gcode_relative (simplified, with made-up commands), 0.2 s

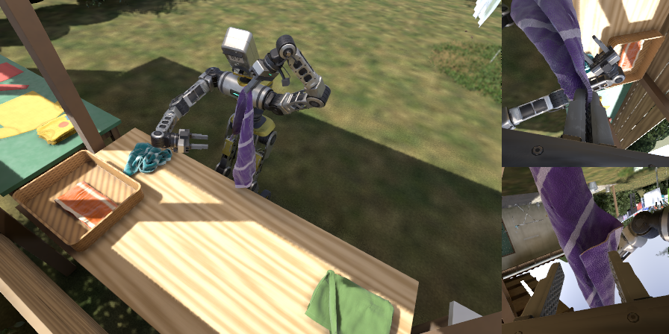R 470 61 1116, -64 76 -13, -77 -64 1, 53. L 359 213 1395, 30 -49 -82, 90 -15 42, 3. Base. Camera 1099 672 1936, -57 -32 -75, -55 84 6

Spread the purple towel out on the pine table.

T1 G91 G1 X-3.0 Y5.4 Z-1.4 A2.0 B1.1 C1.0 S52.5
T2 G91 G1 X1.3 Y-3.5 Z-0.9 A0.0 B0.0 C0.0 S3.9
